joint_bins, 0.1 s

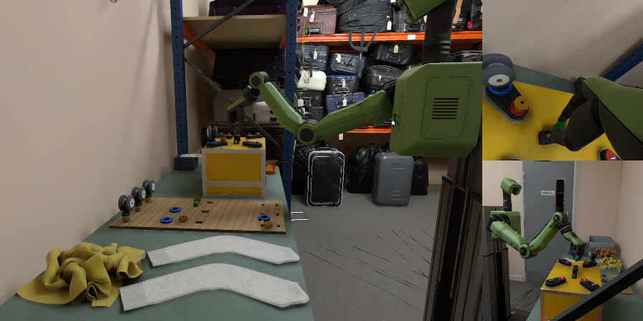R joints 61 13 80 -105 11, 676 -288 266, -1 0 -100, 94 -34 0, 4, tips 18 33 124, 16 59 125, 7 45 63, -11 43 55. Torso joints 674. Base. Camera 373 938 391, 22 -95 -20, -97 -22 0

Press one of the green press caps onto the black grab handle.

125 128 129 130 130 0 128 128 128 128 128 128 128 128 128 128 128 128 128 128 128 128
